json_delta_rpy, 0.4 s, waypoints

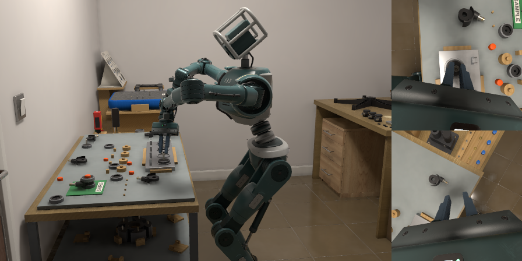R 365 -317 174, 26 -32 -91, -76 -64 0, 30. L 427 212 90, 13 48 -87, 96 -26 0, 14. Base. Camera 448 1873 585, -9 -97 -24, -99 10 -2

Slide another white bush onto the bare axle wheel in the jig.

{"right": {"position": {"x": 0.3, "y": -0.1, "z": -0.2}}, "left": {"position": {"x": -0.3, "y": 0.5, "z": -23.0}, "rotation": {"roll": -0.1, "pitch": 0.0, "yaw": 0.2}, "grip": 0.00}, "base": {"forward": -0.6, "left": -0.2, "turn_left": 0.0}}
